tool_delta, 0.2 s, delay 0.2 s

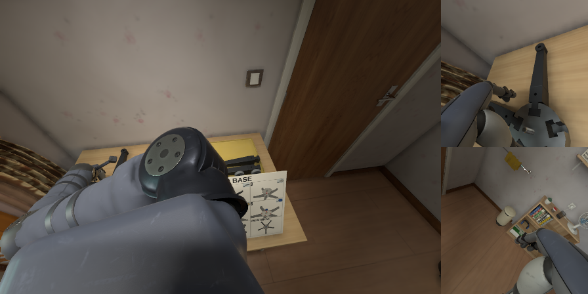R 490 238 -245, 0 100 0, 95 0 32, 96, tips 15 -12 123, 21 106 124, 4 106 125, -13 107 122, -28 104 102. L -551 690 407, 0 100 0, 68 0 -73, 96, tips 15 9 124, 24 -102 126, 6 -103 126, -10 -40 66, -21 -39 60. Base. Head 72 48. Camera 787, 0 74 67, 100 0 0

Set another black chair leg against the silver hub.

R500500500 L545487495499501503476t500486501i500510500m500512500r500500500l500500500 B500500500
